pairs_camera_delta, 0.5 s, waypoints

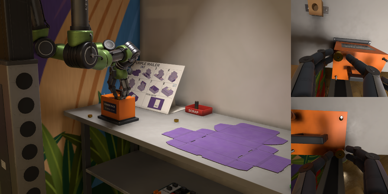R -130 -6 1553, -1 98 22, 78 14 -61, 30, tips 0 -24 146, 12 23 146, -12 23 146. L -158 -37 1694, -1 97 22, 70 17 -69, 31, tips 0 25 146, 12 -24 147, -12 -24 147. Base. Camera 1285, 1 -98 -22

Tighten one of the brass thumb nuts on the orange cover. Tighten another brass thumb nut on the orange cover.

R: position x=-1 y=+0 z=+0 rotation rx=+0.4 ry=-21.0 rz=-4.9 grip=-2 thumb thumb_x=+0 thumb_y=+1 thumb_z=+0 index index_x=+0 index_y=-1 index_z=+1 middle middle_x=+0 middle_y=-1 middle_z=+0 | L: position x=+1 y=-1 z=+0 rotation rx=-0.2 ry=-25.4 rz=-5.9 grip=-4 thumb thumb_x=+0 thumb_y=-1 thumb_z=-1 index index_x=+0 index_y=+2 index_z=-1 middle middle_x=+0 middle_y=+3 middle_z=+0 | base forward=+0 left=+0 turn_left=+0.0
